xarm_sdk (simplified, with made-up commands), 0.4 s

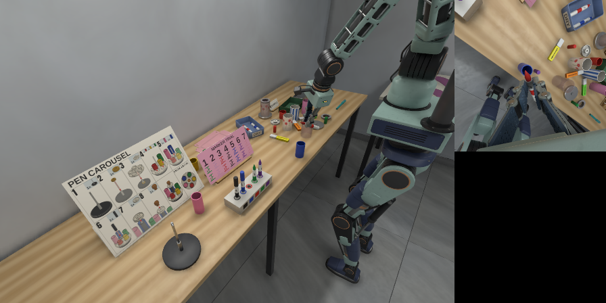R 323 181 973, 25 -19 -95, 79 -53 31, 13. Base. Camera -34 1035 1491, 57 -57 -60, -74 -66 -8
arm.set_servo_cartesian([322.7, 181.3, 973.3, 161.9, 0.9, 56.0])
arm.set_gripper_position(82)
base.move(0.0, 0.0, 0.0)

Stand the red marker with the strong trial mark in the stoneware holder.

arm.set_servo_cartesian([334.4, 287.4, 971.6, 163.1, -13.8, 47.8])
arm.set_gripper_position(3)
